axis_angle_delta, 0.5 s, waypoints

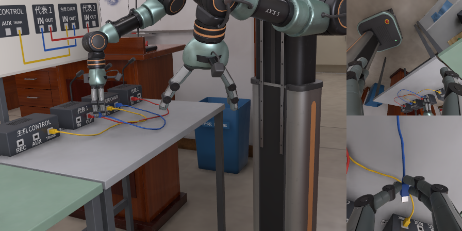R 312 -429 867, 6 8 -99, 48 87 10, 5, tips 0 -12 143, 12 6 145, -12 14 146. L 316 156 999, -7 -36 -93, 93 -36 7, 126, tips 0 75 145, 12 -74 147, -12 -74 147. Base. Camera 792 827 1194, -50 -82 -26, -84 53 -6

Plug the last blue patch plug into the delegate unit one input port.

right position: -0.3 -11.0 -4.0; rotation: 0.08 -0.04 -1.00 27.8; gripper: 0.0; thumb: 0.0 2.6 -1.6; index: 0.0 -2.0 -1.1; middle: 0.0 -2.4 -1.2
left position: 0.0 0.0 0.0
base: 0.0 0.0 0.0
